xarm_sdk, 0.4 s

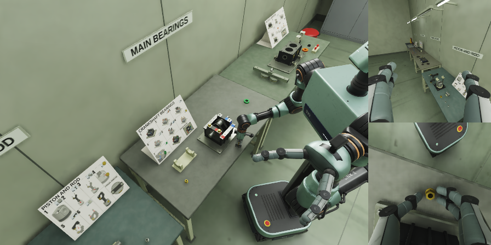R 316 -307 20, 0 0 -100, 47 88 0, 27, tips 0 -23 145, 12 22 147, -12 21 147. L 556 350 878, 95 25 -17, 25 -97 -6, 126, tips 0 75 145, 12 -74 147, -12 -74 147. Base. Camera 756 507 1315, -5 -64 -77, -99 16 -7
right.set_servo_cartesian([316.4, -306.9, 19.8, 180.0, -0.2, 151.8])
right.set_gripper_position(182)
right.move_thumb(0.0, -22.6, 145.5)
right.move_index(11.5, 21.7, 146.6)
right.move_middle(-11.5, 21.5, 146.8)
left.set_servo_cartesian([556.4, 350.2, 877.9, -161.0, -79.8, -4.4])
left.set_gripper_position(850)
left.move_thumb(0.0, 75.1, 145.4)
left.move_index(11.5, -74.1, 146.5)
left.move_middle(-11.5, -74.1, 146.5)
base.move(0.0, 0.0, 0.0)

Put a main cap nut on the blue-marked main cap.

right.set_servo_cartesian([316.4, -306.8, 19.1, 180.0, -0.1, 151.8])
right.set_gripper_position(141)
right.move_thumb(0.0, -18.6, 145.5)
right.move_index(11.5, 17.7, 146.6)
right.move_middle(-11.5, 16.5, 146.8)
left.set_servo_cartesian([556.2, 349.9, 878.1, -160.6, -79.8, -4.8])
